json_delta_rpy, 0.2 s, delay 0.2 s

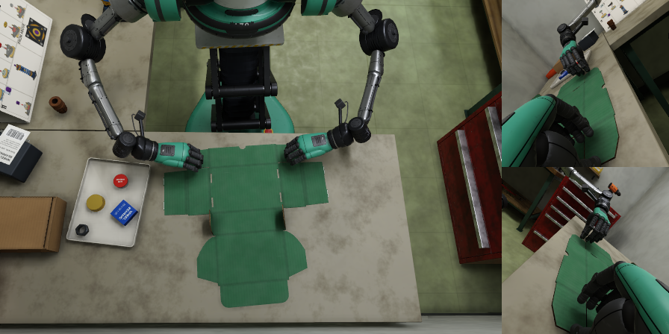R 410 -175 24, 3 37 -93, 8 93 37, 26, tips 14 25 125, 21 66 125, 4 66 125, -12 67 122, -28 69 109. L 407 150 24, 4 -37 -93, -9 93 -37, 25, tips 15 -26 125, 21 -66 126, 4 -66 125, -12 -66 122, -28 -69 109. Base. Camera 831 -54 1111, -33 5 -94, 7 100 3

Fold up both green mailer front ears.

{"right": {"position": {"x": -0.2, "y": 1.1, "z": 8.7}, "rotation": {"roll": 2.6, "pitch": 0.0, "yaw": 0.0}, "grip": 0.29, "thumb": {"thumb_x": 0.5, "thumb_y": 1.9, "thumb_z": 0.5}}, "left": {"position": {"x": -0.2, "y": -0.6, "z": 7.9}, "rotation": {"roll": -2.0, "pitch": -0.2, "yaw": 0.0}, "grip": 0.27, "thumb": {"thumb_x": 0.5, "thumb_y": -0.8, "thumb_z": -0.9}}}
